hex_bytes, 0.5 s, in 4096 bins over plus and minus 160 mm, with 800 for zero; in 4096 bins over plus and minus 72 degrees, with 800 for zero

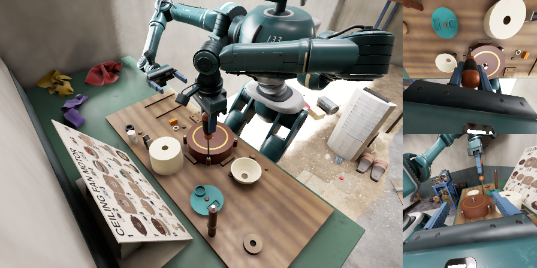R -115 475 742, 63 -1 -77, -77 0 -63, 100. L 17 445 480, 1 100 0, -45 0 89, 29. Base. Camera 1485, -1 71 71, 100 1 0

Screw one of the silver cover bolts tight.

80080080080080080017B7ED825808821801E3FFFF800800800
